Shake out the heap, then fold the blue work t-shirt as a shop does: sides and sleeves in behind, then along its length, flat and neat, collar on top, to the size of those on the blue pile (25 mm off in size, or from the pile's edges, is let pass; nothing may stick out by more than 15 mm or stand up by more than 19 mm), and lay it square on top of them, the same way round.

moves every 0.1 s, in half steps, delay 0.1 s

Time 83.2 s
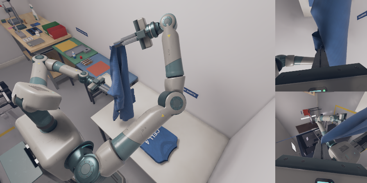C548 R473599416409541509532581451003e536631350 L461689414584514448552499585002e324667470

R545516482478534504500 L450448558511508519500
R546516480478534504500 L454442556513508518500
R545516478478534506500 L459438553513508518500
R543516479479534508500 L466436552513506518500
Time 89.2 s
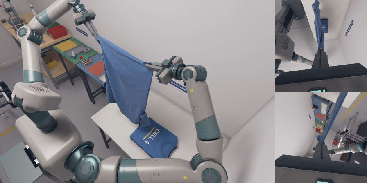C548 R512619401442539571434529431003e558641283 L441619465552572453567500574002e339610460

hold
hold
hold
hold
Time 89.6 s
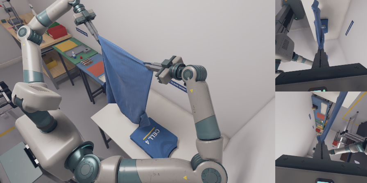C548 R512619401442539571434529431003e558641283 L441619465552572453567500574002e339610460

hold
hold
hold
hold
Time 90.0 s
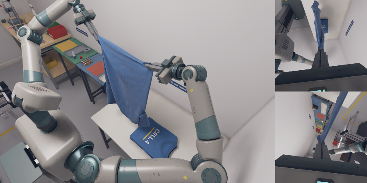C548 R512619401442539571434529431003e558641283 L441619465552572453567500574002e339610460

hold
hold
hold
hold
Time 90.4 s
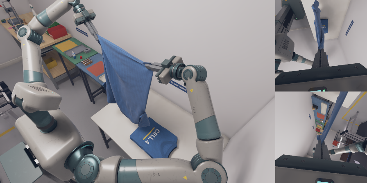C548 R512619401442539571434529431003e558641283 L441619465552572453567500574002e339610460

hold
hold
R519466520 L519466522
R542432544 L542434544
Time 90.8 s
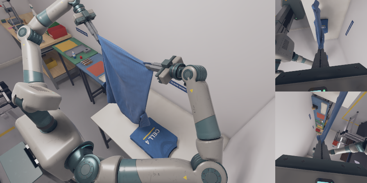C548 R512618401442539571434529431003e558641283 L441619465552572453567500574002e339610460

R551420555 L552422552
R537448540 L538448537
R509488509 L510486506e524488495
R471532468 L471532468e445516502
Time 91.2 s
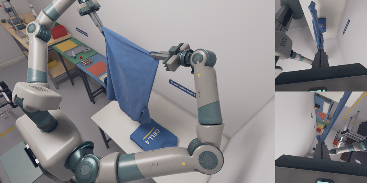C548 R520608409441539571434528430003e556635294 L449608473551572453567500574002e355604459

R442566437 L441566438e394540507
R427588420 L425588423e376558510
R426596421 L424598422
R437594431 L434594430
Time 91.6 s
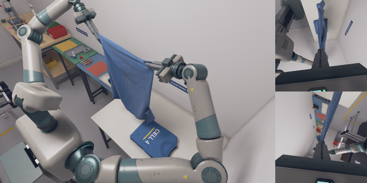C548 R511619400442539572434529431003e558641284 L440619463552572454567499574002e340609459

R460566455 L458566456
R487528482 L485526483
R518478518 L517476516
R543440543 L541440542
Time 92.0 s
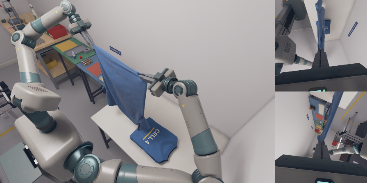C548 R505629393442539572434529431003e558647273 L433629457552571453567500574002e327618460

R556418560 L558418559e604440498
R560412564 L562412563
R560408564 L562410563
R552416557 L553416554
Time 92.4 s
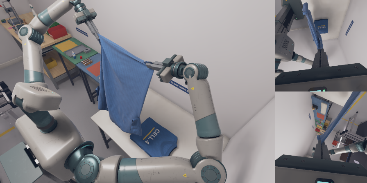C548 R514616404441539571435528430003e558641285 L443616468551572453568500574002e341610460

R534442537 L535444534
R509482509 L508482507
R476528474 L474528475
R449562445 L447560446e402536510
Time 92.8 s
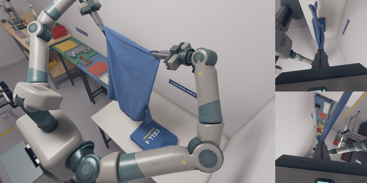C548 R520608410442539571434529430003e556635296 L449609473551572453567500574002e357604459

R434580430 L433580431e380548510
R429586423 L427588424e383556506
R432590424 L430592425e391562504
R446576440 L444576440
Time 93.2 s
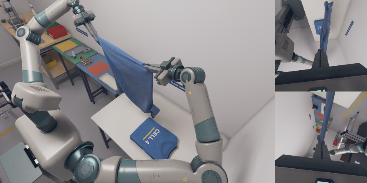C548 R509622398442539572434529431003e558642282 L438622462552572454567499574002e337611460

R469548464 L468546462
R501502497 L498502496
R535454534 L532454533
R559418560 L557420561
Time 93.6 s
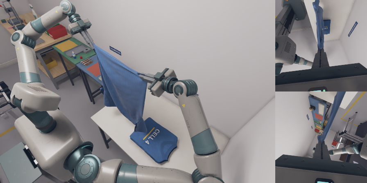C548 R505628393442539572434529431003e558647273 L434628457552572453567500574002e327617460

R570404575 L571402572e632432498
R569402573 L571404572e641434491
R547428550 L550428547e608454489
R519462520 L520462517
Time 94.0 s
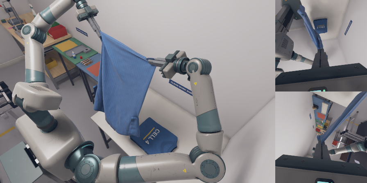C548 R517613406441539571435528430003e558640289 L446613470551572452568501574002e346607460

R481512478 L480512477
R449550447 L448550448
R449554445 L447554446
R465534466 L465534466
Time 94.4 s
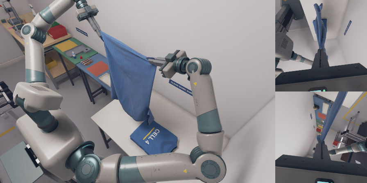C548 R514616403442539572434529431003e558639289 L443616467552572454567500574002e346607459

R488512488
R502506499
hold
R501500497
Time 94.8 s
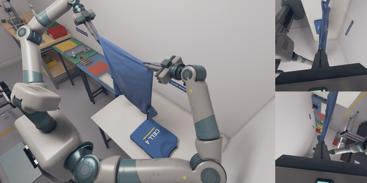C548 R512619401442539571434529431003e558642284 L441619465552572453567500574002e339610460

hold
hold
L493496495
hold
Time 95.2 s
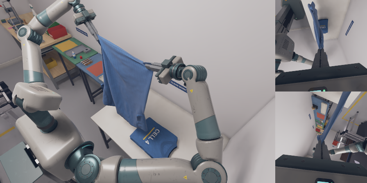C548 R512618401442539571434529431003e558642284 L440619464552572453567500574002e339610460

R498500501 L498500501
L496500500
L495498498
hold
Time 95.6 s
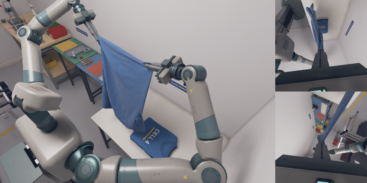C548 R512619401442539571434529431003e558642284 L440619465552572453567500574002e339611460

hold
hold
hold
hold
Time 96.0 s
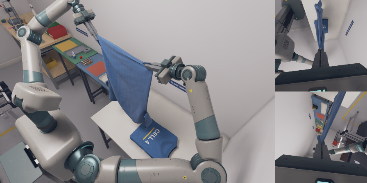C548 R511618401442539571434529431003e558642284 L440619464552572453567500574002e339611460

hold
hold
hold
hold
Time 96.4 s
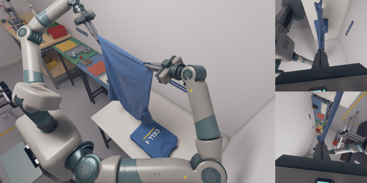C548 R512619401442539571434529431003e558642284 L440619465552572453567500574002e339611460

hold
hold
hold
hold
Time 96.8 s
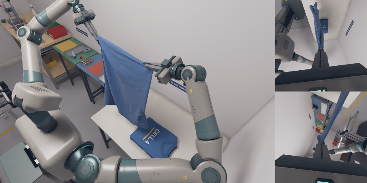C548 R511619401442539571434529431003e558642284 L440619465552572453567500574002e339611460

hold
hold
hold
hold
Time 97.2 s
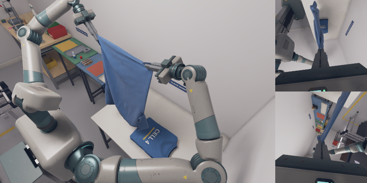C548 R512619401442539571434529431003e558642284 L440619465552572453567500574002e339611460

hold
hold
hold
hold
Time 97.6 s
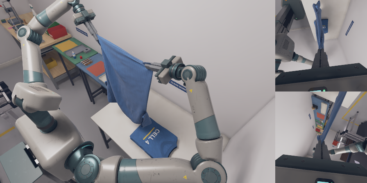C548 R512619401442539571434529431003e558642284 L440619465552572453567500574002e339611460

hold
hold
hold
hold
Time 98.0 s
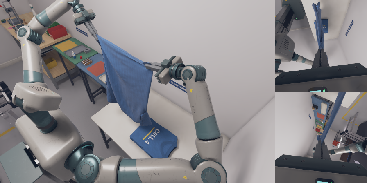C548 R512619401442539571434529431003e558642284 L440619465552572453567500574002e339611460

hold
hold
hold
hold
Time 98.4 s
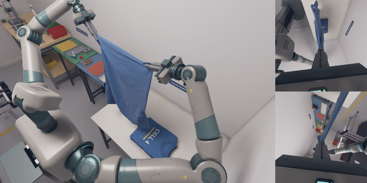C548 R512619401442539571434529431003e558642284 L440619465552572453567500574002e339611460

hold
hold
hold
hold
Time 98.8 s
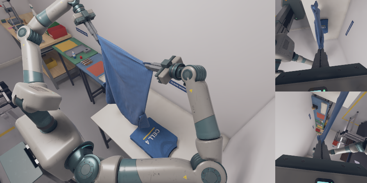C548 R512619401442539571434529431003e558642284 L440619465552572453567500574002e339611460

hold
hold
hold
hold
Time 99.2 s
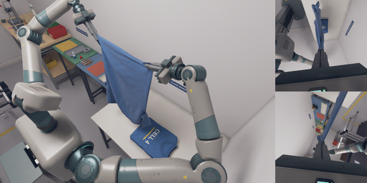C548 R512619401442539571434529431003e558642284 L440619465552572453567500574002e339611460

hold
hold
hold
hold
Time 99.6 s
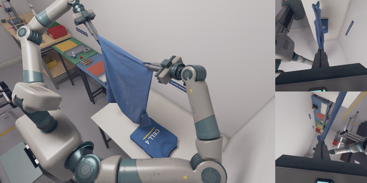C548 R512619401442539571434529431003e558642284 L440619465552572453567500574002e339611460

hold
hold
hold
hold
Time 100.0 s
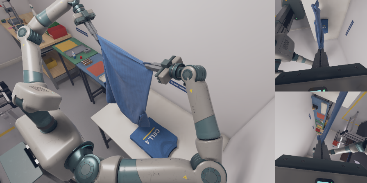C548 R512619401442539571434529431003e558642284 L440619465552572453567500574002e339611460

hold
hold
hold
hold
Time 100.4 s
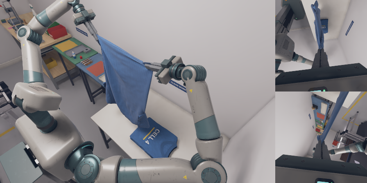C548 R512619401442539571434529431003e558642284 L440619465552572453567500574002e339611460

hold
hold
hold
hold
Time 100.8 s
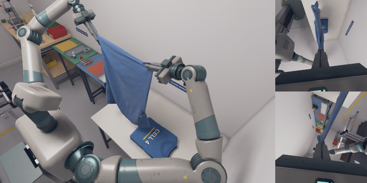C548 R512619401442539571434529431003e558642284 L440619465552572453567500574002e339611460

hold
hold
hold
hold
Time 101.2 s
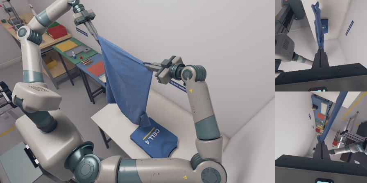C548 R512619401442539571434529431003e558642284 L440619465552572453567500574002e339611460

hold
hold
hold
hold
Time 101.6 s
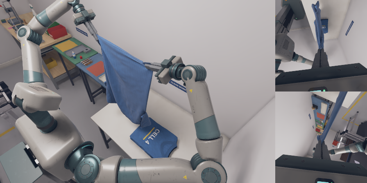C548 R512619401442539571434529431003e558642284 L440619465552572453567500574002e339611460

hold
hold
hold
hold
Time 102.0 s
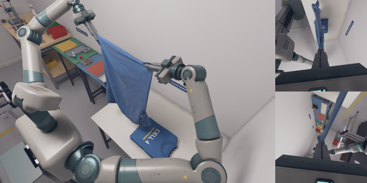C548 R512619401442539571434529431003e558642284 L440619465552572453567500574002e339611460

hold
hold
hold
hold
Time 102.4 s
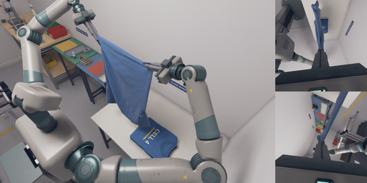C548 R512619401442539571434529431003e558642284 L440619465552572453567500574002e339611460

hold
hold
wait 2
R487502491502500499500 L487502491
R473506486502498499500 L473506486
